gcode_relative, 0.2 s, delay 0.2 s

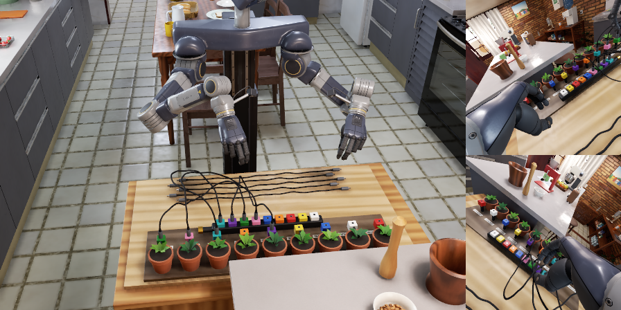R 574 -63 264, 1 14 -99, 98 17 3, 26, tips 15 27 124, 24 68 125, 6 68 125, -9 40 66, -21 39 59. L 529 281 220, 11 -28 -95, -97 19 -17, 23, tips 15 -28 125, 24 -66 125, 6 -66 125, -10 -40 66, -21 -39 60. Base. Camera 1816 -194 1125, -82 7 -56, 9 100 -2

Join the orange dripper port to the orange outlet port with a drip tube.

T1 G91 G1 X-20.4 Y23.7 Z-32.9 A-1.4 B-0.7 C1.6 S26.0
T1 M100 (thumb) -0.5 -3.9 1.1
T1 M100 (index) 0.4 1.0 1.0
T1 M100 (ring) -0.6 0.0 1.9
T1 M100 (little) -0.8 0.2 1.0
T2 G91 G1 X-10.7 Y15.2 Z-29.0 A3.3 B1.9 C2.8 S18.6
T2 M100 (index) -0.5 1.1 0.0
T2 M100 (middle) 0.0 1.1 -0.5
T2 M100 (ring) 0.0 -1.0 -0.1
